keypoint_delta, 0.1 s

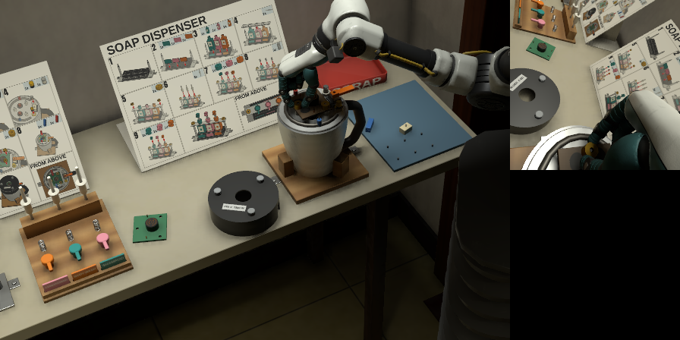R 5 1147 1368, -1 99 -10, -99 0 16, 5, tips 15 34 124, 16 62 125, 6 45 63, -10 42 57, -22 41 51. Base. Camera 2150, -5 70 71, 100 7 0

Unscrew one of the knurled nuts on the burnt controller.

R503498499497499494492499509t500497500i499504500m500499500r501499500l501499500 B500500500
